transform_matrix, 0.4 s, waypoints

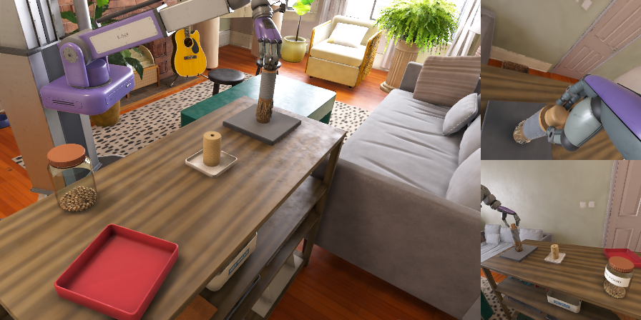R 754 -81 230, 1 1 -100, 52 -85 0, 39, tips 15 20 122, 21 75 123, 4 74 123, -12 75 120, -28 76 107. Base. Camera 841 -1162 568, -12 82 -56, 98 19 7
matrix: 0.853 0.522 0.006 0.754 0.522 -0.853 0.006 -0.081 0.008 -0.002 -1.000 0.230; gripper: 0.039; thumb: 0.015 0.020 0.122; index: 0.021 0.075 0.123; middle: 0.004 0.074 0.123; ring: -0.012 0.075 0.120; little: -0.028 0.076 0.107
base: 0.000 0.000 0.000

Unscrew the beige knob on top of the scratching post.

matrix: 0.988 -0.156 -0.007 0.755 -0.156 -0.988 0.000 -0.080 -0.007 0.001 -1.000 0.230; gripper: 0.030; thumb: 0.015 0.025 0.122; index: 0.021 0.070 0.123; middle: 0.004 0.070 0.123; ring: -0.012 0.068 0.120; little: -0.028 0.071 0.107
